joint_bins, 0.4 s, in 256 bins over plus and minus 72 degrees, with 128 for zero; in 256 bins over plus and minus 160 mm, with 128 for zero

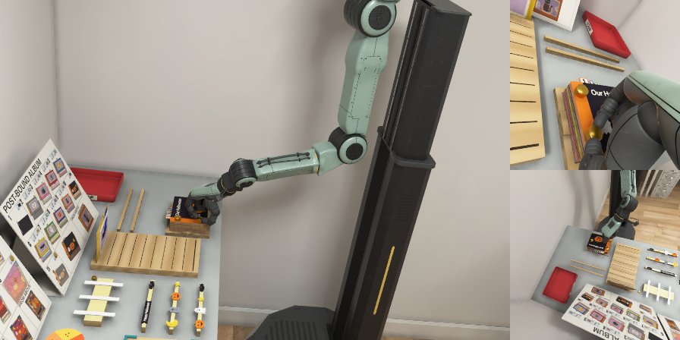R joints -15 -8 90 -36 -62 66, 492 13 49, 3 -2 -100, 77 -63 3, 8, tips 23 37 128, 25 73 130, 8 55 76, -14 52 68. Torso joints 804. Base. Camera 508 1598 1071, -10 -88 -46, -99 4 12

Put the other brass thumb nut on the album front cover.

119 144 110 123 89 181 0 128 128 128 128 128 128 128 128 128 128 128 128 128 128 128 128
